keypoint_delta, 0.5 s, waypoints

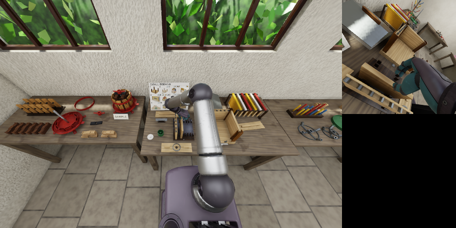R 106 806 582, 1 100 0, 100 -1 5, 25, tips 14 26 125, 24 67 125, 6 66 126, -10 40 66, -21 39 59. Base. Head 0 52. Camera 1760, 0 79 61, 100 0 0

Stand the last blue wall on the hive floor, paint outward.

R490504499499500503500500499t500500500i500500500m500500500r500500500l501500500 B500499500
